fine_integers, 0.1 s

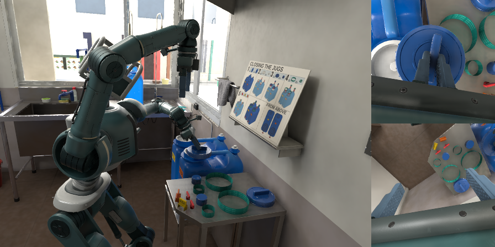R 352 -24 1316, 0 0 -100, 0 100 0, 110. L 400 290 965, 58 3 -81, 6 -100 0, 13. Base. Camera 467 -880 1482, -12 94 -32, 99 14 6
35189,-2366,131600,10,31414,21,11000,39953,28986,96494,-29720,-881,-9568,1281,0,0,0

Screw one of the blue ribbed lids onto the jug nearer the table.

35180,-2374,131604,10,31411,19,11000,38649,32004,96303,-29731,-767,-9413,22,-10,0,0
